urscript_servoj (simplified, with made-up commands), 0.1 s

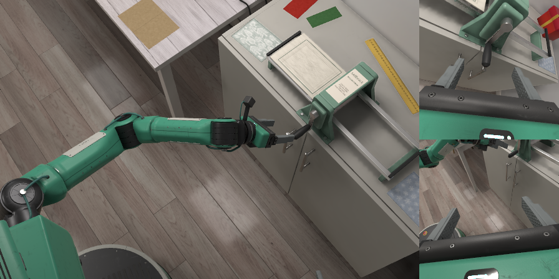R joints 67 42 -26 94 -76 88 -28, 630 -219 1072, 22 81 -54, 97 -25 1, 110. L joints 60 27 -42 90 -154 73 64, 819 192 908, 82 -6 -56, 21 -89 41, 84. Torso joints 461. Camera 483 -273 2151, 10 39 -92, 92 -40 -7
right: servoj([1.1703, 0.7343, -0.4490, 1.6431, -1.3308, 1.5435, -0.4898])
right: rq_move(0)
left: servoj([1.0529, 0.4641, -0.7340, 1.5631, -2.6815, 1.2798, 1.1206])
left: rq_move(59)
set_torso([0.461])

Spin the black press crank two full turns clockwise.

left: servoj([1.0479, 0.4268, -0.7512, 1.4634, -2.7108, 1.2052, 1.1101])
left: rq_move(97)
